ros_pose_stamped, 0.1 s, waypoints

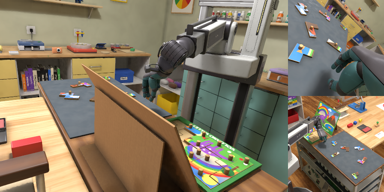R 557 -49 76, -4 -3 -100, -42 -90 4, 24, tips 15 28 122, 23 67 123, 6 67 123, -9 31 78, -18 32 70. Base. Camera 1194 398 360, -76 -56 -34, -62 78 9
pose: {position: {x: 0.5568, y: -0.0485, z: 0.0763}, orientation: {x: 0.976, y: -0.217, z: -0.018, w: 0.018}}
gripper: {position: 0.0242}
thumb: {thumb_x: 0.0149, thumb_y: 0.0281, thumb_z: 0.1220}
index: {index_x: 0.0234, index_y: 0.0674, index_z: 0.1226}
middle: {middle_x: 0.0064, middle_y: 0.0673, middle_z: 0.1225}
ring: {ring_x: -0.0088, ring_y: 0.0312, ring_z: 0.0783}
little: {little_x: -0.0182, little_y: 0.0319, little_z: 0.0702}
base: {forward: 0.0000, left: 0.0000, turn_left: 0.000}

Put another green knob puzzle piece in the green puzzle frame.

pose: {position: {x: 0.5487, y: -0.0781, z: 0.0765}, orientation: {x: 0.977, y: -0.208, z: -0.024, w: 0.028}}
gripper: {position: 0.0249}
thumb: {thumb_x: 0.0147, thumb_y: 0.0278, thumb_z: 0.1214}
index: {index_x: 0.0234, index_y: 0.0673, index_z: 0.1226}
middle: {middle_x: 0.0064, middle_y: 0.0666, middle_z: 0.1225}
ring: {ring_x: -0.0090, ring_y: 0.0310, ring_z: 0.0769}
little: {little_x: -0.0179, little_y: 0.0321, little_z: 0.0707}
base: {forward: 0.0006, left: -0.0002, turn_left: 0.000}
